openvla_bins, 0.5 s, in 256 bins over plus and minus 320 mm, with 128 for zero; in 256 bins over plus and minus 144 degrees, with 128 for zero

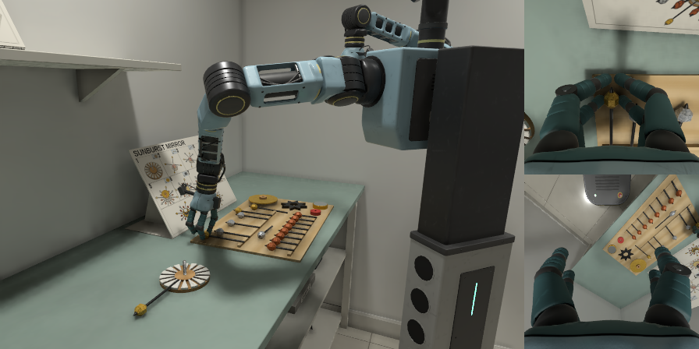R 283 -261 1167, -1 97 24, -93 8 -35, 112, tips 19 -66 131, 19 66 131, -19 66 131, -19 -66 131. L -187 173 1115, -17 94 30, 37 -22 90, 2, tips 19 11 129, 19 -8 128, -19 -17 131, -19 17 131. Base. Camera 464, 1 -97 -24

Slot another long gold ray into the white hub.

128 128 128 128 128 128 255 128 128 128 128 128 128 128 128 128 128 128 128 120 113 116 128 128 128 0 128 124 126 128 134 125 128 134 125 128 122 125 128 128 128
